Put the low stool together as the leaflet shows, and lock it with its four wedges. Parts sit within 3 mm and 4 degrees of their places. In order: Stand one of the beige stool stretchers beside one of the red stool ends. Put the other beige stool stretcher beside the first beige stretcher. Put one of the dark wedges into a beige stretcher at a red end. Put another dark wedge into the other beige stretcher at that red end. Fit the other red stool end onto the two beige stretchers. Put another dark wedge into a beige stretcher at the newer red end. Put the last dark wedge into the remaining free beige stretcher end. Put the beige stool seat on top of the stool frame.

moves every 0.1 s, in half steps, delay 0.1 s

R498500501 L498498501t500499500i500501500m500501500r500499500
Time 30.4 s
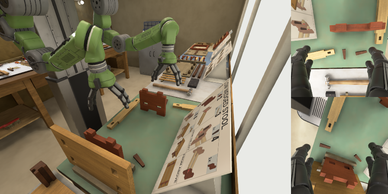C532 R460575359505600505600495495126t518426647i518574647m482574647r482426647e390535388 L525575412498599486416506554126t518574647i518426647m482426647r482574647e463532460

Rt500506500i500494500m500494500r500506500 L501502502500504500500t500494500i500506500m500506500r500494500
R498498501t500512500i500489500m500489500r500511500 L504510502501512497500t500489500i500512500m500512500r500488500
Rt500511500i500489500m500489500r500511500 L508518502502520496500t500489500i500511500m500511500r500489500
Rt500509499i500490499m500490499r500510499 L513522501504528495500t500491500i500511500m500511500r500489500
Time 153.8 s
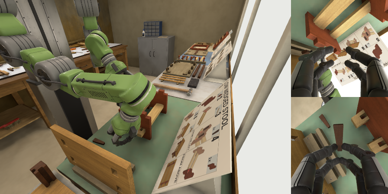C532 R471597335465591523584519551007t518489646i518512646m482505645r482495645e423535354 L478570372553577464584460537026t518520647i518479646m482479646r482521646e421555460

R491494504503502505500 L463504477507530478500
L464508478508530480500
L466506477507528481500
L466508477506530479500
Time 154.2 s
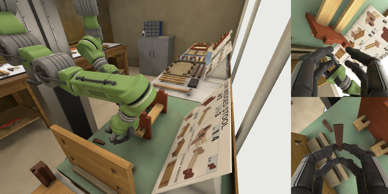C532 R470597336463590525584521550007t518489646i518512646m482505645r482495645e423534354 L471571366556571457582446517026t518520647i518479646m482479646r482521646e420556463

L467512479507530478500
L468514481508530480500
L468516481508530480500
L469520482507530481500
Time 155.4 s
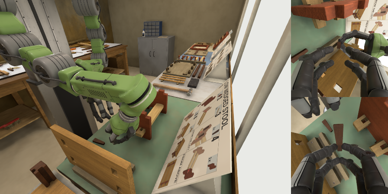C532 R470597336463590524584521550007t518489646i518512646m482505645r482495645e423534354 L455585351549557435546419464026t518520647i518479646m482479646r482521646e419559469

L516526470
L514518481
hold
hold
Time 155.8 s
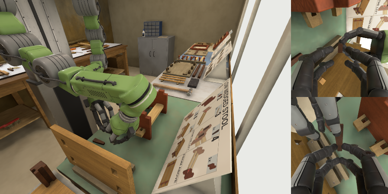C532 R470597335463590525584521550007t518489646i518512646m482505645r482495645e423534354 L459591345548557434544419462026t518520647i518479646m482479646r482521646e420560464

hold
hold
hold
R497498502
hold
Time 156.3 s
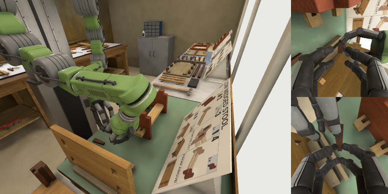C532 R470597336463590525584521550007t518489646i518512646m482505645r482495645e423534354 L458591346548557433544419462026t518520647i518479646m482479646r482521646e420560464

hold
hold
L499500498501496497500t500495500i500504500m500505500r500495500
L499500498501494494500
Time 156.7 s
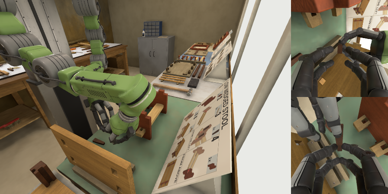C532 R469597336463590525584521550007t518489646i518512646m482505645r482495645e423534354 L459591345549557434544418463024t518519647i518480646m482480647r482520646e420560463

L497500499t500495500i500505500m500505500r500495500
Lt500495500i500505500m500505500r500495500
Lt500495500i500505500m500505500r500495500
Lt500495500i500505500m500505500r500495500
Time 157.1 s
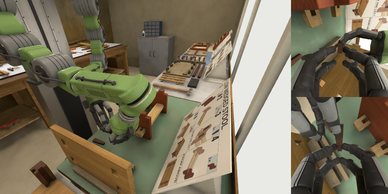C532 R469597336463590525584521550007t518489646i518512646m482505645r482495645e423534354 L459591345551556435543418463012t518513647i518485646m482486647r482514647e420560463

Lt500495500i500505500m500505500r500495500
Lt500500499i500501500m500505500r500495500
Lt500501500i500500499m500505500r500495500
Lm500505500r500495500
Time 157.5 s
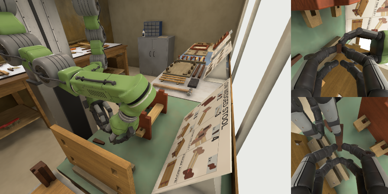C532 R469597336463590525584521550007t518489646i518512646m482505645r482495645e423534354 L459591345551556435543418463008t518511647i518487647m482492647r482508647e420560463

Lt500486494i500518492m500516492r500484492
Lt500474486i500534481m500531479r500469479
Lt500467479i500543469m500540467r500460467
hold
hold
Lt500469480r500462469
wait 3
Rt500509496i500487495m500489495r500511495 L498498504
Rt499500500i500499500m500499500r500501500
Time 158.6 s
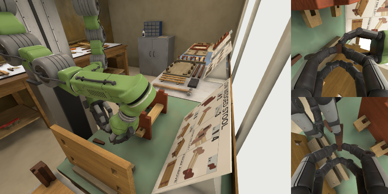C532 R469597336463590525584521550007t518489646i518512646m482505645r482495645e423534354 L459591345551556435543418463003t518508646i518489645m482496645r482505645e420560463

Rt500499500i500501500m500501500r500499500
Rt500499500i500501500m500501500r500499500
Rt500498499i500502499m500501499r500499499
Rt500498499i500502499m500502499r500498499
Rt500492500i500508500m500511500r500488500
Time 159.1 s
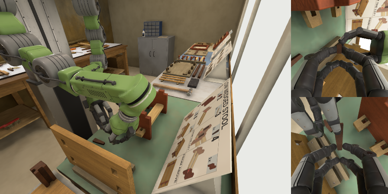C532 R469597336463590525584521550013t518486646i518515646m482508645r482492645e423534354 L458591345551556435543418463003t518508646i518489645m482496645r482505645e420560463

Rt501493501m500512501r500488501
Ri500504500m500510501r500490501
hold
R502486499 L499492506501500502500
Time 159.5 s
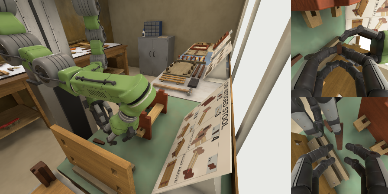C532 R469597336463590525584521550026t519479647i518521646m482519646r482481646e423534354 L458591345551556435543418463003t518508646i518489645m482496645r482505645e420560463

R507468493499498498500 L502480513506498506500
R502456482494494492500m500501500r500499500 L516468516511496512500
R486456471489490481500 L535460513518494519500
R468466471487486473500 L548454507523492523500
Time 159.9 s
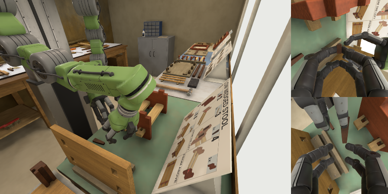C532 R470590333467592521583518552026t519479647i518521646m482521646r482479646e423531354 L461587348549563439549423459003t518508646i518489645m482495645r482505645e420559462

R460478479484484469500 L551452504525492527500
R458490494483482471500 L551454504525492527500
R458500509484482472500 L550458503527490526500
R461506524484484472500 L547466502528490524500
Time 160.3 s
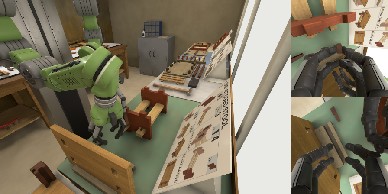C532 R462587329490599505578505562026t519479647i518521646m482521646r482479646e402541362 L473577349536583457566444450003t518508646i518489645m482496645r482505645e426551445

R458512535486484471500 L543474500528488524500
R458514542484482469500 L538486496529488522500
R458516545484482469500 L531496492531488518500
R457518548484484472500 L522506490532488515500
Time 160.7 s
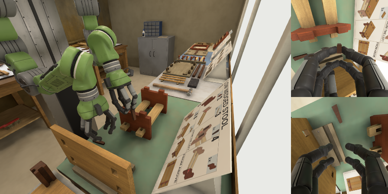C532 R455589335510599495571497570026t519479647i518521646m482521646r482479646e387551371 L481574349526593476577465446003t518508646i518489645m482496645r482505645e434544432

R461518550485486474500 L516516487533488514500
R467516544489488476500 L513526484532486512500
R476510533492490481500 L511530483533486509500
R486506519495494489500 L509538484532488508500
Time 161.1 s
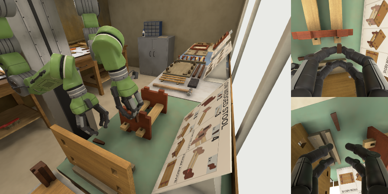C532 R448593344529595487563492578026t519479647i518521646m482521646r482479646e365557382 L484579346517599501584486448003t518508646i518489645m482496645r482505645e441532417

R494502509 L509544484530488509500
L509544492523492506500
L506540501512496504500
L503530508503498501500
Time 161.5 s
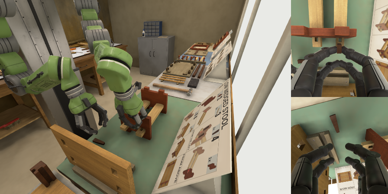C532 R447593346532594486561491579026t519479647i518521646m482521646r482479646e359557384 L486588344510597523588502453003t518508646i518489645m482496645r482505645e448520401

L500512507
hold
hold
hold
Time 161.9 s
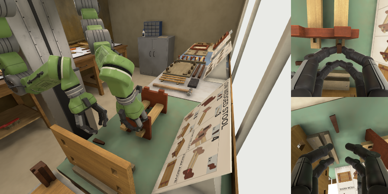C532 R447593346532594486561491579026t519479647i518521646m482521646r482479646e359557384 L486591345510597523589502454003t518508646i518489645m482496645r482505645e448521400

hold
hold
R502500503 L501500502
hold
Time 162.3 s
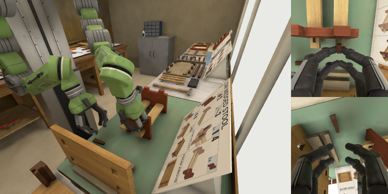C532 R447593346532594486561491579026t519479647i518521646m482521646r482479646e359557384 L486591344510597523589502454003t518508646i518489645m482496645r482505645e448521400

hold
hold
L505500511499500498500
L509502521498500497500
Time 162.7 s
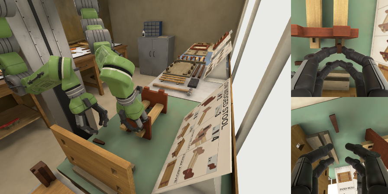C532 R447593346532594486561491579026t519479647i518521646m482521646r482479646e360558384 L486591345510597523589502454003t518508646i518489645m482496645r482505645e448521400

L509504521498500497500
L504502514
L502504506
L499506503
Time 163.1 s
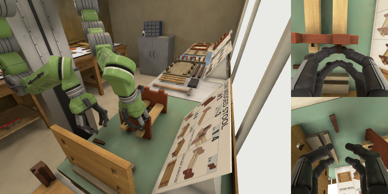C532 R447593346532594486561491579026t519479647i518521646m482521646r482479646e360558384 L488592348512597522589499454003t518508646i518489645m482496645r482505645e448524403

L499512503
L499514503
L499508503
hold
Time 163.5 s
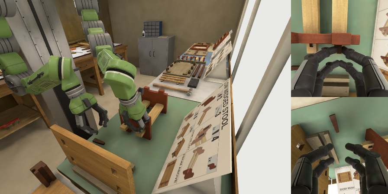C532 R447593346532594486561491579026t519479647i518521646m482521646r482479646e360558384 L488595347512597522589500454003t518508646i518489645m482496645r482505645e448525403

hold
hold
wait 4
L499514506
L499528506
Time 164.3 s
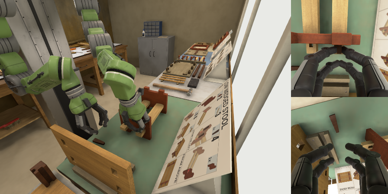C532 R447593346532594486561491579026t519479647i518521646m482521646r482479646e360558384 L488595347512597522589499454003t518508646i518489645m482496645r482505645e448525403

L501530504
L499524503
L499520503
L498516504
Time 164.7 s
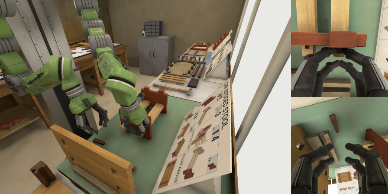C532 R447593346532594486561491579026t519479647i518521646m482521646r482479646e360558384 L488601348512597523589500454003t518508646i518489645m482496645r482505645e448526403

L499508503497500499500
hold
L499496503
L499490503
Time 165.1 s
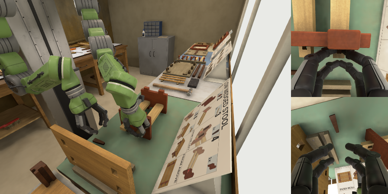C532 R447593346532594486561491579026t519479647i518521646m482521646r482479646e360558384 L488603348512597522589499454003t518508646i518489645m482496645r482505645e448527403

hold
hold
hold
L499496503t500484492i500524488m500522487r500478487
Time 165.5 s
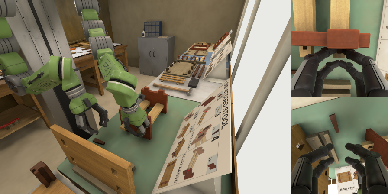C532 R447593346532594486561491579026t519479647i518521646m482521646r482479646e360558384 L488602348512597522589499454003t518508646i518489645m482496645r482505645e448527403

L499500503t500499500i500501500m500501500r500499500
Lt500501500i500499500m500499500r500501500
Lt500501500i500499500m500499500r500501500
Lt500501499i500499499m500499499r500501499
